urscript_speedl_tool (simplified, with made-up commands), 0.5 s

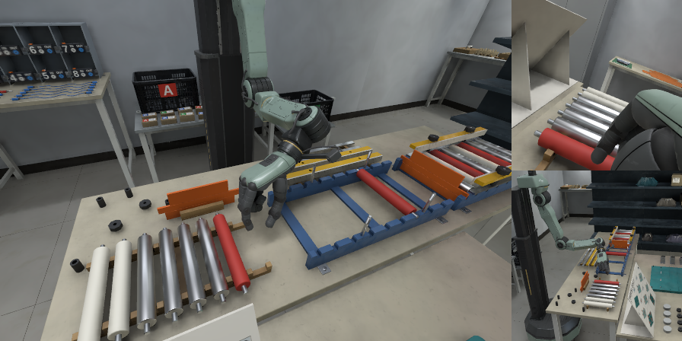R 17 406 356, -9 91 -39, -89 -25 -37, 19, tips 20 30 149, 20 82 150, 8 52 90, -13 48 79. Base. Camera 487, 1 59 81, 100 -2 0

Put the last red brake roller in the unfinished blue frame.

speedl(in_tool([-0.019, 0.111, 0.059, -0.08, 0.01, -0.03]), a=5)
rq_move(214)
set_thumb([0.000, 0.000, 0.000])
set_index([0.000, 0.000, 0.000])
set_middle([0.000, 0.000, 0.000])
set_ring([0.000, 0.000, 0.000])
set_base([0.000, 0.000, 0.000])
